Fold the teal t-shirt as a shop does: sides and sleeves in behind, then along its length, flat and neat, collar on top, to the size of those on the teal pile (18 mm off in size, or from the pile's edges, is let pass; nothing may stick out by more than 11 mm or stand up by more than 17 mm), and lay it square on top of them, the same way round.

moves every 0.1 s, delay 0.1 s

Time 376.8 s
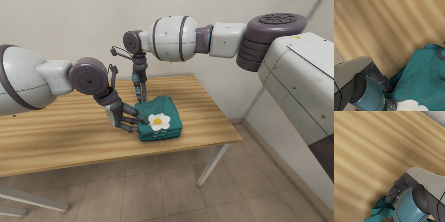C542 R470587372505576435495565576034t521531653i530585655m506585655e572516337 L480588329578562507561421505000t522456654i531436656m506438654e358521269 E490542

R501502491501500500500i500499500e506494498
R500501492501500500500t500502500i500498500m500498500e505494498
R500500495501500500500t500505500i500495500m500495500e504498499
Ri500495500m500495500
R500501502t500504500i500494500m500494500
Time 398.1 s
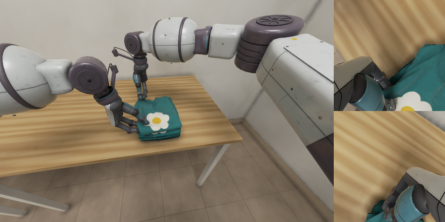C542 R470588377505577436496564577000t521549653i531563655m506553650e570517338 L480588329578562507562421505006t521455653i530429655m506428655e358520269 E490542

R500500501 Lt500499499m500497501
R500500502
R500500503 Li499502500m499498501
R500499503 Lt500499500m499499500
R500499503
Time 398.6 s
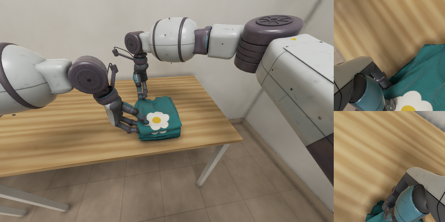C542 R470588378505577436496564577000t521549653i531563655m506553650e570517338 L480588329578562507562421505006t521455653i530430655m506427656e358520269 E490542

Li500501499m500499500
R500500502 Lm500499500
R500500503
R500500503 Lm500499500
R500500503 Lm500500501
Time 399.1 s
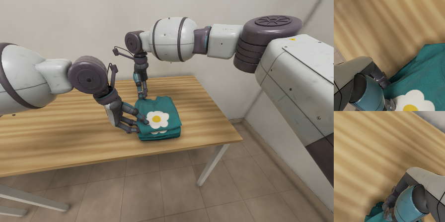C542 R470588379505577436495564577000t521549653i531563655m506553650e569517338 L480588329578562507562421505005t521455653i530430654m506428655e358520269 E490542

L500500500t500499500m500500501
Lm500501500
Lm500500499
Lm500500499
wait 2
Li500499500
L499500500
L497500500
L496501499
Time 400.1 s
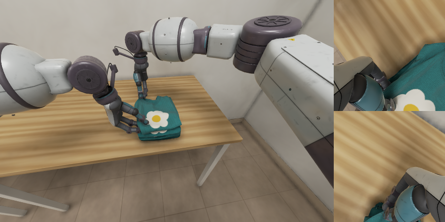C542 R470588379505577436496564577000t521549653i531563655m506553650e569517338 L480587329578562507562421505005t521454653i530429654m506429654e358520269 E490542

L495501499m500500501
L495501499t501500500
L496500499
L497500499t500504500i500497500m500496500
L497499499t500508500i500494500m500492499
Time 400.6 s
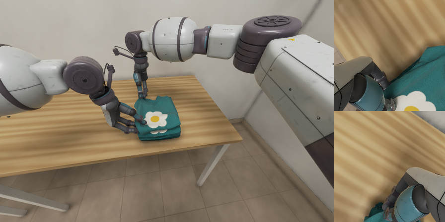C542 R470588379505577436496564577000t521549653i531563655m506553650e569517338 L477588328578562507561421505007t522456653i530428654m506428655e356521266 E490542

L498498499t499513500i500491500m500489499
L498497500t500511500i500489500m500490500
L498498500t500508500i500491500m500491500
L498498500t500504500m500493500
L497498499
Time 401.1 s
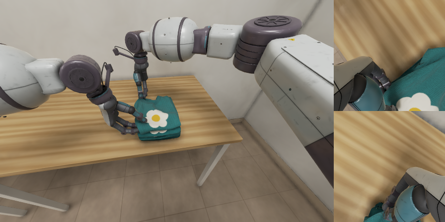C542 R470588379505577436496564577000t521549653i531563655m506553650e569517338 L476587328578562507561421505034t522469653i530415654m506414654e355521265 E490542

L492499499500500499500m500497501
L488499498m500501500
R499500500 L487498498500500499500m500502500
L487498498500500499500
L487499498500500498500
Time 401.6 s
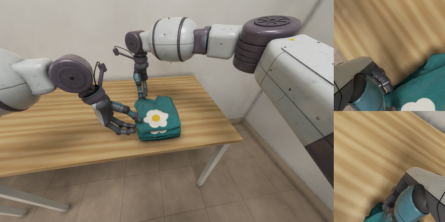C542 R470588379505577436496564577000t521549653i531563655m506553650e569517338 L471586327579560507560420505036t521470653i530414654m506414654e352522260 E490542

L488499498
L488499498500500499500e493499487
L490499498
L494499499
hold
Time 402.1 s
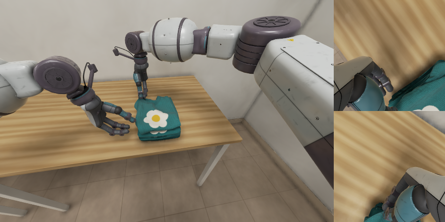C542 R470589380505577436496564577000t521549653i531563655m506553650e569518338 L465586326580559507559419505036t521470653i530414654m506414654e349523254 E490542

hold
hold
hold
Rt504531486i498477490m501499499 Lt500503500i500496500m500497500
R500499500t502515494i499492496m500507502 Lt500504500m500496500
Rt501495499i500509499m500520503
